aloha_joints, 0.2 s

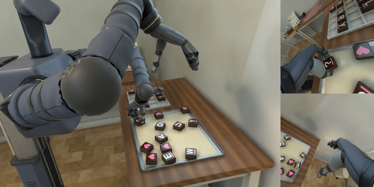R joints 115 42 -76 111 -96 99 -113, 489 -141 408, 0 0 -100, 100 0 0, 96, tips 15 -12 123, 21 106 124, 4 106 125, -13 107 122, -28 104 102. L joints 87 33 -114 114 93 -101 -155, 362 202 32, 0 0 -100, 52 -85 0, 47, tips 15 -17 125, 24 -78 125, 6 -78 125, -10 -40 65, -21 -39 59. Torso joints 719. Camera 374 -742 601, 1 91 -41, 99 -5 -10
[1.525, 0.571, -1.989, 1.993, 1.616, -1.770, -2.712, 0.48, 0.015, -0.017, 0.125, 0.024, -0.078, 0.125, 0.006, -0.078, 0.125, -0.010, -0.040, 0.065, -0.021, -0.039, 0.059, 2.015, 0.733, -1.331, 1.932, -1.675, 1.720, -1.969, 1.00, 0.015, -0.012, 0.123, 0.021, 0.106, 0.124, 0.004, 0.106, 0.125, -0.013, 0.107, 0.122, -0.028, 0.104, 0.102, 0.719]

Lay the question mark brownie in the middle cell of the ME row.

[1.515, 0.568, -1.994, 1.986, 1.604, -1.763, -2.714, 0.40, 0.015, -0.020, 0.125, 0.024, -0.074, 0.125, 0.006, -0.074, 0.125, -0.010, -0.040, 0.067, -0.021, -0.039, 0.058, 2.015, 0.733, -1.331, 1.932, -1.675, 1.720, -1.969, 1.00, 0.015, -0.012, 0.123, 0.021, 0.106, 0.124, 0.004, 0.106, 0.125, -0.013, 0.107, 0.122, -0.028, 0.104, 0.102, 0.719]
